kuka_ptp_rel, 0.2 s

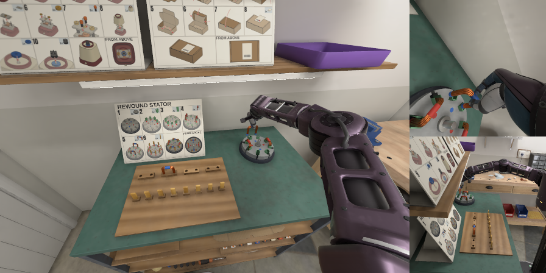R joints 100 36 -120 55 75 -47 27, 687 -339 1006, 1 -34 -94, 100 -2 2, 2, tips 13 28 104, 14 48 105, 5 38 52, -8 35 48, -18 35 43. Torso joints 686. Base. Head -7 39. Camera 137 -14 1418, 77 -10 -64, -13 -99 0

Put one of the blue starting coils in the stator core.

PTP_REL {A1 -3.63, A2 -1.29, A3 1.94, A4 -8.38, A5 3.91, A6 3.17, A7 -7.32}
GRIP(0.0)
